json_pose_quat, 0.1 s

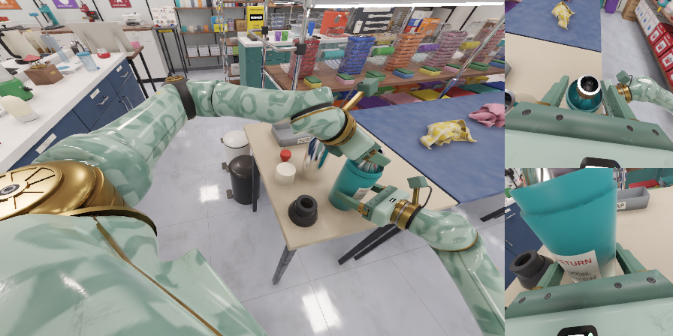R 591 48 65, 25 92 -32, 97 -26 0, 85. L 582 56 214, 68 -52 -52, -60 -80 0, 71. Base. Camera 172 54 468, 51 47 -72, 68 -74 0
{"right": {"position": [0.591, 0.048, 0.065], "rotation": [0.354, -0.644, -0.494, -0.465], "gripper": 0.085}, "left": {"position": [0.582, 0.056, 0.214], "rotation": [0.157, 0.827, -0.277, 0.464], "gripper": 0.071}, "base": [0.000, 0.000, 0.000]}

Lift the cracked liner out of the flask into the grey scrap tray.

{"right": {"rotation": [0.353, -0.644, -0.494, -0.465], "gripper": 0.075}, "left": {"position": [0.591, 0.050, 0.207], "rotation": [0.157, 0.827, -0.276, 0.464]}}
